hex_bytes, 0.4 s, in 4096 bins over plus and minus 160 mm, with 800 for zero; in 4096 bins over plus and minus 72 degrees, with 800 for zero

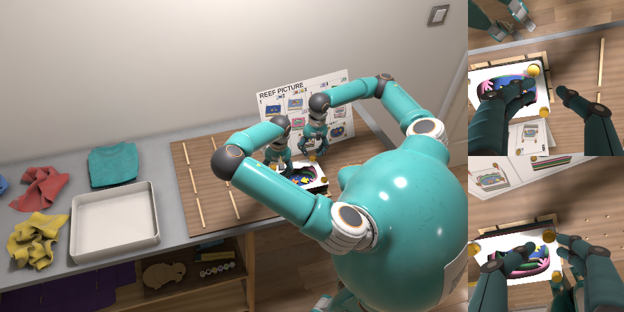R 265 1042 1056, 1 100 -2, 99 -1 12, 31, tips 0 -25 146, 12 23 147, -12 24 147. L 116 1028 928, 0 100 0, -100 0 -3, 31, tips 0 24 146, 12 -24 146, -12 -24 147. Base. Camera 1174, -3 71 71, 100 4 0

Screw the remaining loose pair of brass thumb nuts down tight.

81080180B7FA7FC7D1BFB8008008008008008008008008008B97788B27FB7FB64EC1B800800800800800800800800800800800800
